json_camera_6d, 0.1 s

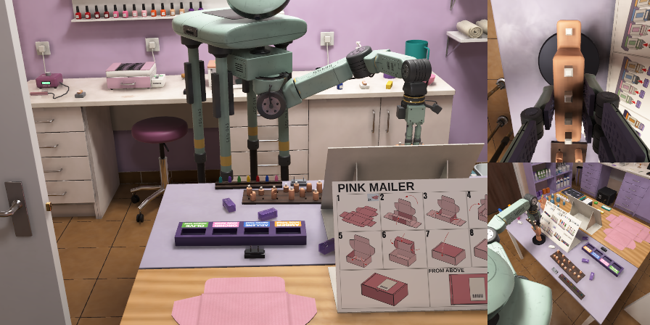R 523 -47 1811, 3 92 38, -2 38 -92, 25. Base. Camera 830, -4 -92 -38
{"arm": {"position": [0.523, -0.047, 1.811], "rotation": [0.999, -0.025, -0.030, -0.018, 0.384, -0.923], "gripper": 0.025}, "base": [0.000, 0.000, 0.000]}

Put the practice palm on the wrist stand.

{"arm": {"position": [0.523, -0.043, 1.813], "rotation": [0.999, -0.026, -0.030, -0.018, 0.384, -0.923], "gripper": 0.000}, "base": [0.000, 0.000, 0.000]}
